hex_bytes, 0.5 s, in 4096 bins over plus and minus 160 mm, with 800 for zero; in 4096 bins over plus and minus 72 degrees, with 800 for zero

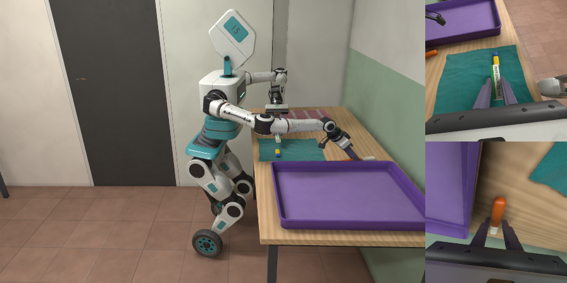R 668 785 1395, 64 77 10, -15 0 99, 36. L 329 739 1631, -6 77 -64, -100 0 10, 26. Base. Camera 813, -2 43 90, 100 5 0

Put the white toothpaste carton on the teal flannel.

800800800800800800B706AB8329807F77FC80ACF1800800800
